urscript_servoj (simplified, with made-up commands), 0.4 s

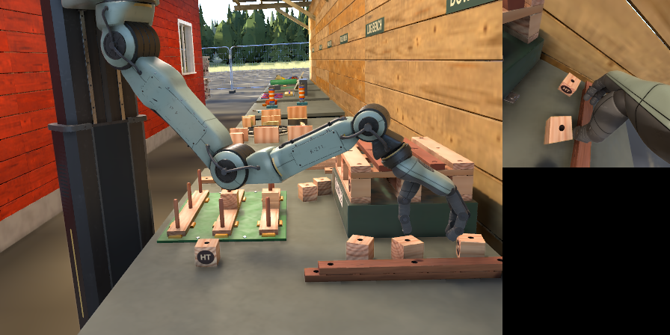R joints -18 37 78 5 -79 -7, 753 254 92, -1 0 -100, 90 44 -1, 68, tips 19 13 149, 27 99 150, 5 99 150, -16 100 146. Torso joints 616. Base. Camera 1124 -691 459, -67 71 -22, 74 67 -5
servoj([-0.3105, 0.6528, 1.3595, 0.0850, -1.3808, -0.1305])
rq_move(105)
set_thumb([0.019, 0.013, 0.149])
set_index([0.027, 0.099, 0.150])
set_middle([0.005, 0.099, 0.150])
set_ring([-0.016, 0.100, 0.146])
set_torso([0.616])
set_base([0.000, 0.000, 0.0000])

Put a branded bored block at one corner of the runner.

servoj([-0.3907, 0.8396, 0.9999, 0.0582, -1.1969, -0.0941])
set_thumb([0.019, 0.012, 0.148])
set_index([0.027, 0.100, 0.150])
